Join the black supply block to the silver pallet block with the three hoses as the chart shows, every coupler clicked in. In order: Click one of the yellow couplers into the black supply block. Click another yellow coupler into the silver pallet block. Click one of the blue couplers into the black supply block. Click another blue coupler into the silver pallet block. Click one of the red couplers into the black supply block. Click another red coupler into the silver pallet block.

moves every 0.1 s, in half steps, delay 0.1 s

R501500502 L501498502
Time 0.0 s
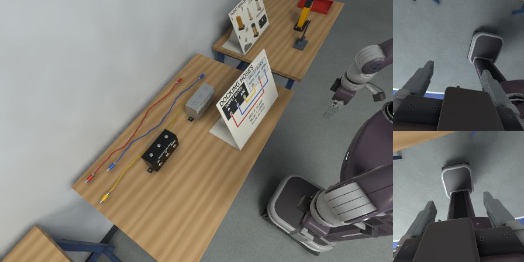C559 R622671378500600499562500579094e677571373 L567662277499600500561501579094e623569295

R503496501 L503494501
R503484501e500486500 L503484501e500486500
R502470499e500470500 L501472502e497470499
R500458500e498458501 L500458500e497458499
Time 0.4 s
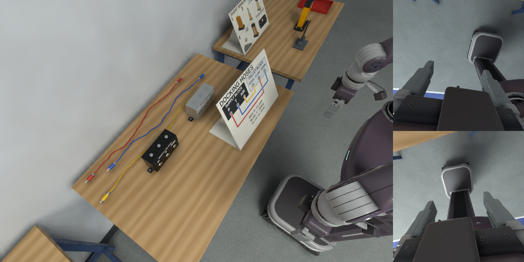C559 R622669378500600499562500579094e678571373 L567660277499600500561500579094e624568296

R501448502e504456500 L502448499e503456501
R501444502e506454499 L503444501e505456502
R503450501e503456501 L501450502e503456501
R503458501e500456500 L501454502e500456500
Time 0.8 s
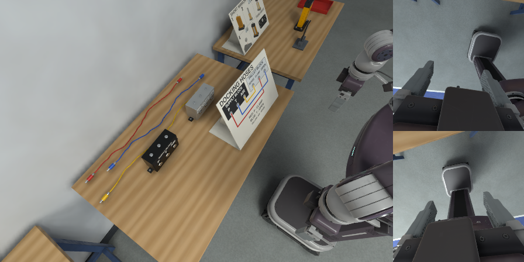C559 R622658378500600499562500579094e679561373 L567649277499600500561501579094e624559296

R501458502e498456501 L501456502e500456500
R500454500e500456500 L503454501e500456500
R500456500e500456500 L503456501e500456500
R503456501e500456500 L503456501e500456500
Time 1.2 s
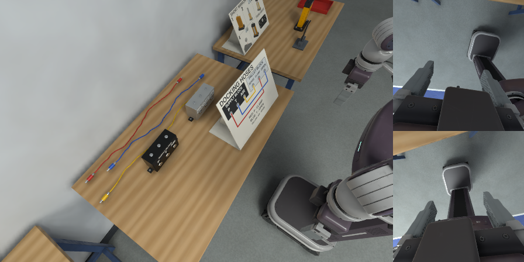C559 R622649378500600499562500579094e679552373 L567640277499600500561500579094e624550296

R503458501e498456501 L501456502e498456501
R501456502e500456500 L500454500e500456500
R501458502e500456500 L500456500e500456500
R503464501e496458500 L503464501e495458498
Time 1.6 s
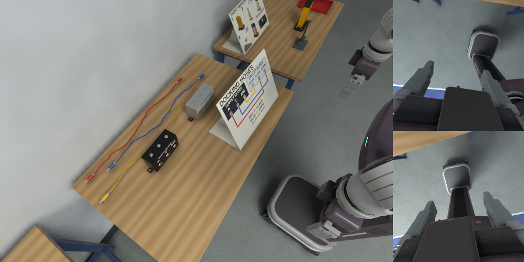C559 R622640378500600499562500579094e678543373 L567631277499600500561501579094e624541296

R503478501e492468502 L503478501e495466498
hold
hold
R500498500
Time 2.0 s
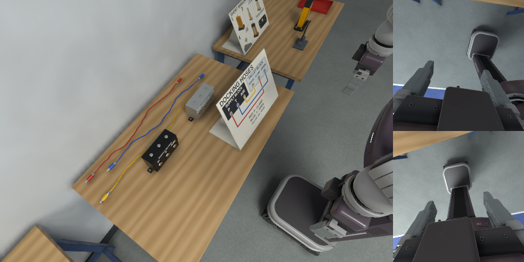C559 R622637378500600499562500579094e677537373 L567628277499600500561501579094e623534295

hold
hold
R503498501 B501501500
B505503500
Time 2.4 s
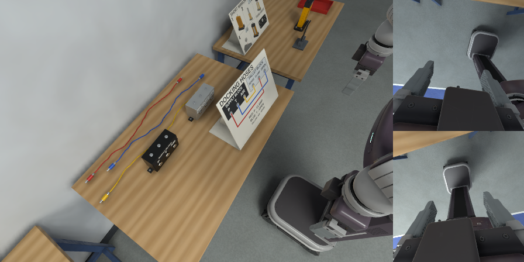C559 R622636378500600499562500579094e677537373 L567627277499600500561501579094e623535295

B511506501
B518511502
B525515502
B531519503
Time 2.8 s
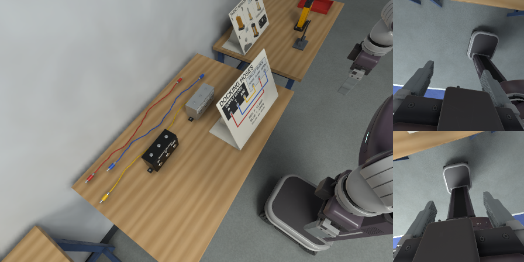C559 R617636378500600499561501579094e673537374 L562627277499600500561501580094e619535296

B537523503
B543527504
B548529504
L496500502 B552531505
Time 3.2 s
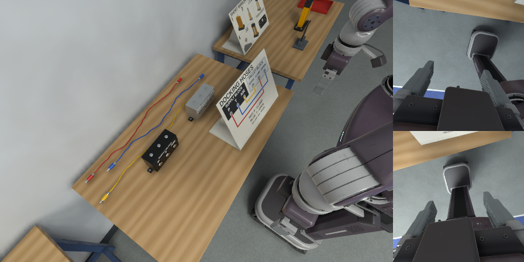C559 R597636380500600499561500580094e655537376 L543627278499600500560501580094e602535297

B556534505
B559536505
B561538505
B563538505
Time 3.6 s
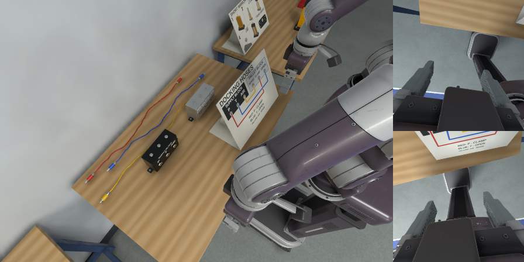C559 R569636382500600499559500580094e627537378 L516627279499600500559501581094e575535299

B564539506
B564539506
B563539506
B562538505
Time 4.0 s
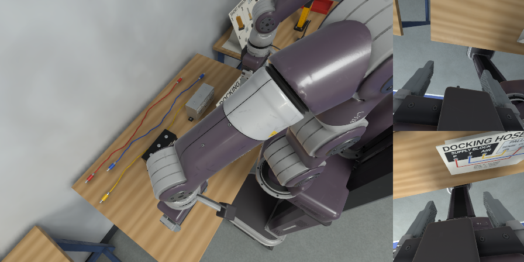C559 R532636384500600499558500582094e588537381 L481628280499600500557500582094e537535301

B560536505
B556534505
B553532505
B549530504
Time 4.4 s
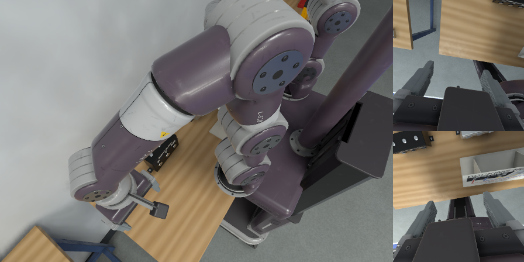C559 R507636385500600499557500582094e566537383 L457628281500600500556500583094e516535302

B544527504
B538524503
B533520503
B526516502
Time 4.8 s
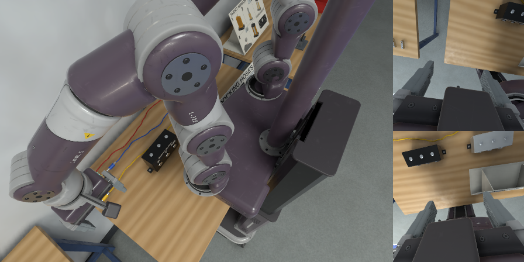C559 R485636385500600499556500583094e544537384 L437628280500600500555500583094e495535303

B520512502
B513508501
hold
hold
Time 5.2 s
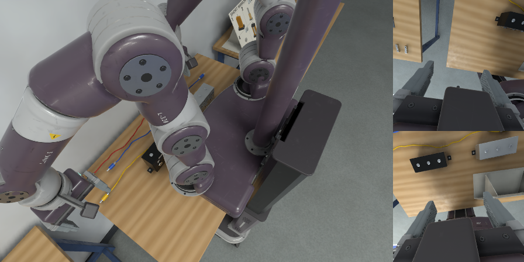C559 R476636385500600499556500583094e533537385 L428628280500600500555500584094e485535303

hold
E496505
E482524
E464550
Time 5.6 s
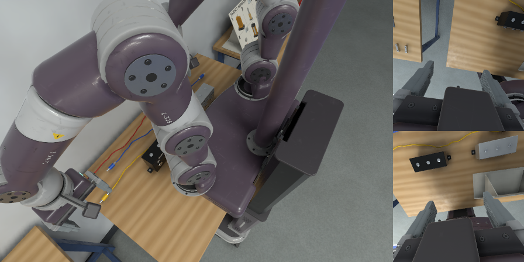C559 R478636385500600499556500583094e533537385 L430627280499600500555501584094e484535303

E451567
E454563
hold
hold
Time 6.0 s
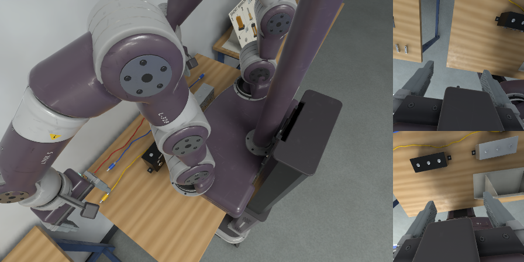C559 R477636385500600499556500583094e532537385 L429628280499600500555500584094e484535303

hold
hold
hold
hold
hold
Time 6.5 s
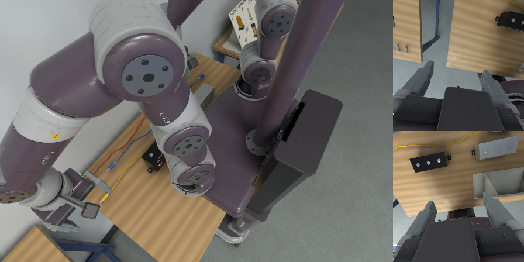C559 R477636385500600499556500583094e533537385 L429627280499600500555500584094e484535303

R504514517500510500460 L493514507500490500460
R506530534500520500460 L483532514500480500460
R507546553500528500460 L472550519500472500460
R508554562500534500475 L464560522500466500469
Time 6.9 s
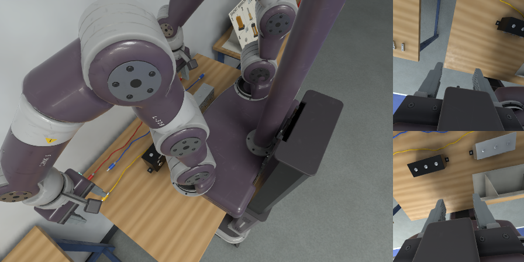C559 R478640390500600499563500578045e531537385 L427632282500600500547500588052e481535302

R510558568501538502500 L461566524500462500500
R510558568503540501500e454514532 L461566524500460500500
R510558568503540501500e450518537 L464566525498460501500
R512558567503538501500e450524544 L464566525499460503500
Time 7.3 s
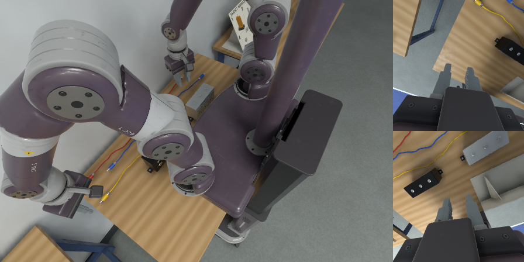C559 R479653403501600499582500558030e522540390 L418646286501600500521500598030e467538299

R511560570503538501500e453528549 L464564525499462503500
R513558569503540501500e457532554 L463564523499462503500
R513558569501540502500 L463564523501462502500
R512558567501538502500 L464566522501460502500
